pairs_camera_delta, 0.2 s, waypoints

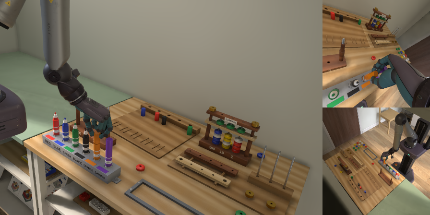R -212 84 897, -14 88 46, 99 9 13, 14, tips 15 32 124, 24 61 126, 6 62 125, -10 42 59, -22 41 53. Base. Camera 616, 11 -90 -42

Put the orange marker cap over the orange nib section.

position x=+0 y=+1 z=+0 rotation rx=+0.0 ry=+0.0 rz=+0.0 grip=+1 thumb thumb_x=+0 thumb_y=-2 thumb_z=+0 index index_x=+0 index_y=+1 index_z=+0 middle middle_x=+0 middle_y=+1 middle_z=-1 ring ring_x=+1 ring_y=+0 ring_z=+0 little little_x=+0 little_y=+0 little_z=-1 | base forward=-1 left=+0 turn_left=+0.0
